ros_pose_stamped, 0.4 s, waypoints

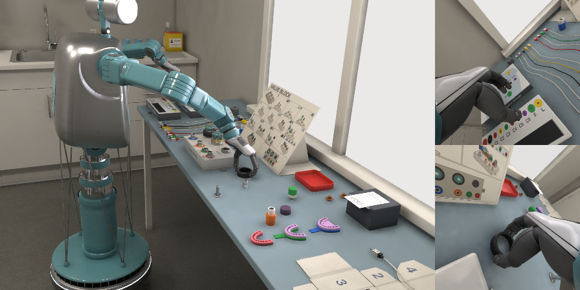R 505 -469 18, 0 0 -100, 51 -86 0, 54, tips 15 13 124, 24 81 125, 6 81 125. L 451 310 165, 0 0 -100, -100 0 0, 54, tips 15 -12 124, 24 -81 125, 6 -81 125. Base. Camera -185 -1861 716, 36 86 -36, 93 -37 3
right_pose: {position: {x: 0.5050, y: -0.4690, z: 0.0180}, orientation: {x: -0.965, y: -0.263, z: 0.000, w: 0.001}}
right_gripper: {position: 0.0536}
right_thumb: {thumb_x: 0.0152, thumb_y: 0.0125, thumb_z: 0.1242}
right_index: {index_x: 0.0236, index_y: 0.0812, index_z: 0.1251}
right_middle: {middle_x: 0.0062, middle_y: 0.0810, middle_z: 0.1250}
left_pose: {position: {x: 0.4506, y: 0.3095, z: 0.1653}, orientation: {x: 0.707, y: -0.707, z: 0.000, w: 0.001}}
left_gripper: {position: 0.0537}
left_thumb: {thumb_x: 0.0152, thumb_y: -0.0122, thumb_z: 0.1242}
left_index: {index_x: 0.0242, index_y: -0.0808, index_z: 0.1250}
left_middle: {middle_x: 0.0060, middle_y: -0.0811, middle_z: 0.1252}
base: {forward: 0.0000, left: 0.0000, turn_left: 0.000}

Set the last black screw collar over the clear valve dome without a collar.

right_pose: {position: {x: 0.5049, y: -0.4691, z: 0.0239}, orientation: {x: -0.965, y: -0.262, z: 0.001, w: 0.002}}
right_gripper: {position: 0.0376}
right_thumb: {thumb_x: 0.0162, thumb_y: 0.0341, thumb_z: 0.1211}
right_index: {index_x: 0.0228, index_y: 0.0701, index_z: 0.1241}
right_middle: {middle_x: 0.0062, middle_y: 0.0701, middle_z: 0.1229}
left_pose: {position: {x: 0.4507, y: 0.3098, z: 0.1657}, orientation: {x: 0.707, y: -0.707, z: 0.003, w: -0.002}}
left_gripper: {position: 0.0539}
left_thumb: {thumb_x: 0.0153, thumb_y: -0.0122, thumb_z: 0.1242}
left_index: {index_x: 0.0241, index_y: -0.0801, index_z: 0.1250}
left_middle: {middle_x: 0.0060, middle_y: -0.0812, middle_z: 0.1252}
base: {forward: 0.0003, left: -0.0001, turn_left: 0.001}
